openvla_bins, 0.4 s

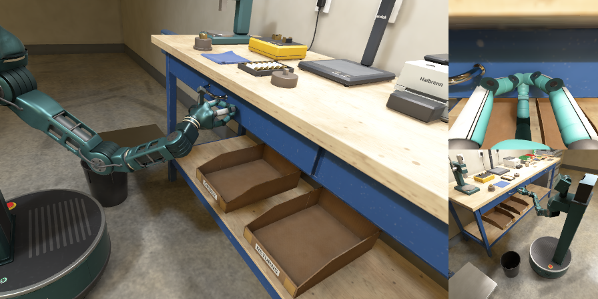R 31 -138 928, 85 -27 44, 44 83 -33, 0, tips 0 -6 151, 5 3 151, -5 3 151. Camera 1138, 9 -85 -51

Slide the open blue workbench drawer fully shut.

109 132 118 128 128 128 72 128 128 129 128 128 128 128 128 129
